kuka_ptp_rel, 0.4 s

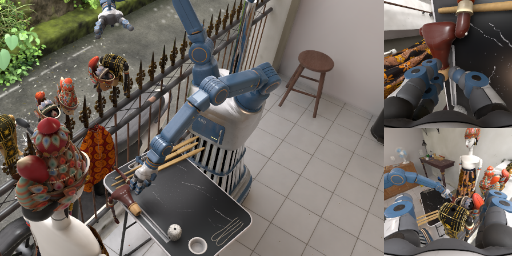R joints 70 7 15 88 60 96 -16, 380 -429 1228, 63 75 -21, 74 -66 -13, 115, tips 0 -72 116, 15 70 117, -15 70 117. L joints -24 81 -22 57 2 20 1, 685 -41 762, 46 -13 -88, -84 25 -48, 8, tips 0 12 116, 15 -19 122, -15 -17 123. Torso joints 136. Camera 1500 564 2086, -65 -32 -68, -53 84 11

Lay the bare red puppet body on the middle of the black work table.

L: GRIP(18.1)
L: SET_index({index_x 0.1, index_y -8.8, index_z -0.1})
L: SET_middle({middle_x -0.1, middle_y -7.9, middle_z 0.9})
